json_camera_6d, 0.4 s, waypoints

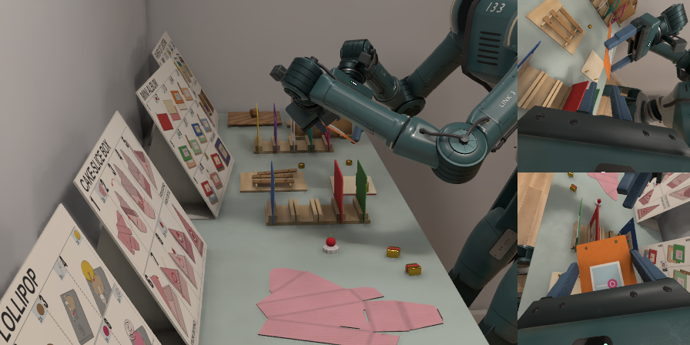R 167 -100 1850, -27 82 -51, -83 -47 -31, 93. L 138 -103 1718, 29 30 91, 77 -64 -3, 26. Base. Camera 597, -2 -96 -29
{"right": {"position": [0.167, -0.100, 1.850], "rotation": [0.490, -0.338, -0.803, -0.829, -0.465, -0.310], "gripper": 0.093}, "left": {"position": [0.138, -0.103, 1.718], "rotation": [-0.573, -0.704, 0.420, 0.766, -0.642, -0.032], "gripper": 0.026}, "base": [0.000, 0.000, 0.000]}

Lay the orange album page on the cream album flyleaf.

{"right": {"position": [0.198, -0.053, 1.914], "rotation": [0.132, -0.407, -0.904, -0.987, -0.137, -0.082], "gripper": 0.090}, "left": {"position": [0.181, -0.057, 1.661], "rotation": [-0.240, -0.860, 0.450, 0.964, -0.266, 0.005], "gripper": 0.026}, "base": [0.000, 0.000, 0.000]}
